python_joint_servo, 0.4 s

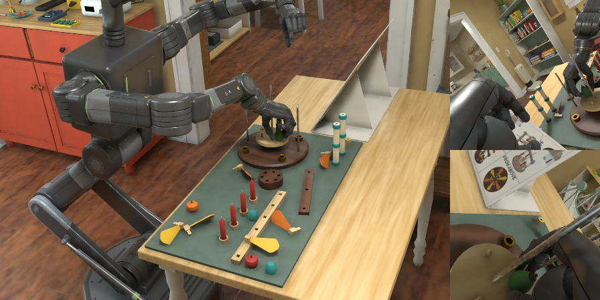R joints 102 7 -102 95 60 -51 58, 482 146 85, 4 6 -100, 71 70 7, 23, tips 15 26 124, 24 64 125, 6 65 125, -10 43 56, -22 41 51. L joints 117 98 -95 89 148 -73 -60, 402 452 260, 25 -46 -85, -55 66 -51, 15, tips 15 -26 124, 16 -68 125, 6 -44 74, -10 -40 66, -21 -39 60. Torso joints 212. Base. Camera 1084 -1247 955, -42 74 -52, 89 45 -8
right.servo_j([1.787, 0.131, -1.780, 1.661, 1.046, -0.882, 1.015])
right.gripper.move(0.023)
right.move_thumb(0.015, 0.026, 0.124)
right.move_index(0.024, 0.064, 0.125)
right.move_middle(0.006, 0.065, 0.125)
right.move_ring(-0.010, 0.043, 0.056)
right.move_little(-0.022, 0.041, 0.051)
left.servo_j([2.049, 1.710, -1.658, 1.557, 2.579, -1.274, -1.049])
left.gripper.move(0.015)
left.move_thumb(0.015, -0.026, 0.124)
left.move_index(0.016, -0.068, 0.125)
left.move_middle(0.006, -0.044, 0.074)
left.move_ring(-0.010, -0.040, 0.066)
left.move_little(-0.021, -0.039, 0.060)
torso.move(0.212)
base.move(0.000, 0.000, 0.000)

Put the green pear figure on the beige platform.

right.servo_j([1.792, 0.125, -1.792, 1.617, 1.125, -0.803, 0.870])
right.gripper.move(0.008)
right.move_thumb(0.016, 0.040, 0.121)
right.move_index(0.023, 0.057, 0.123)
right.move_middle(0.006, 0.058, 0.122)
right.move_little(-0.021, 0.041, 0.051)
left.servo_j([2.048, 1.709, -1.661, 1.557, 2.580, -1.272, -1.052])
left.gripper.move(0.014)
left.move_index(0.015, -0.068, 0.125)
left.move_little(-0.021, -0.039, 0.059)
